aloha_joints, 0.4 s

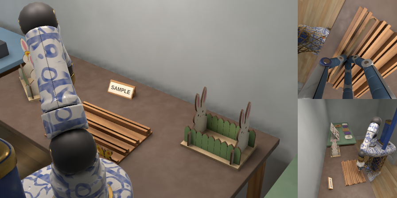R joints -57 39 -12 109 15 34 37, 354 330 873, -2 0 -100, 100 -3 -2, 0, tips 0 -9 146, 4 5 145, -5 5 145. Torso joints 575. Base. Camera -432 -584 1765, 67 49 -56, 56 -83 -4
[-1.000, 0.682, -0.209, 1.896, 0.261, 0.598, 0.646, 0.00, 0.000, -0.009, 0.146, 0.004, 0.005, 0.145, -0.005, 0.005, 0.145, 0.575, 0.000, 0.000, 0.000]

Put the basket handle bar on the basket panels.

[-0.854, 0.533, -0.250, 1.957, 0.211, 0.700, 0.509, 0.30, 0.000, 0.023, 0.122, -0.029, -0.017, 0.108, 0.028, -0.016, 0.109, 0.575, 0.000, 0.000, 0.000]
